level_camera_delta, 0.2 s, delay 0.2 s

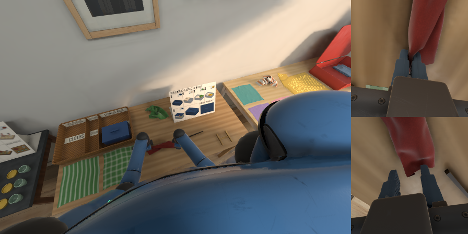R 23 925 296, 0 100 0, 18 0 98, 36. L -212 932 277, 0 100 0, 34 0 -94, 8. Base. Camera 1726, 0 85 52, 100 0 0

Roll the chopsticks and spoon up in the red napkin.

R502516497500500500499 L500500500500500500501 B500500500
